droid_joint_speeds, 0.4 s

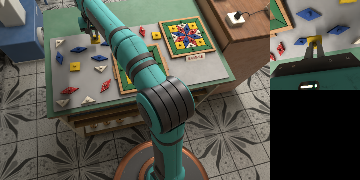R joints -16 17 86 0 76 16, 797 217 80, 0 -1 -100, -1 100 -1, 12. Base. Camera 147 191 815, 39 -14 -91, -22 -97 5

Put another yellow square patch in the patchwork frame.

[0.20, -0.34, 0.44, 0.00, -0.10, -0.34, 1.00, 0.000, 0.000, 0.000]
